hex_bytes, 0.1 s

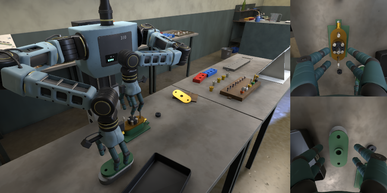R -117 473 423, -1 100 0, -68 0 73, 70, tips 19 -43 131, 19 43 131, -19 43 131, -19 -43 131. L -66 421 648, 0 100 -1, 68 -1 -73, 39, tips 19 28 131, 19 -27 131, -19 -27 131, -19 27 131. Base. Camera 554, -1 49 87, 100 2 0

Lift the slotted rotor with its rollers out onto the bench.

8008008008008008005EC80080080080080080080080080080080080080A7FC87A800800800A67800800800800800800800800800800800800800800800
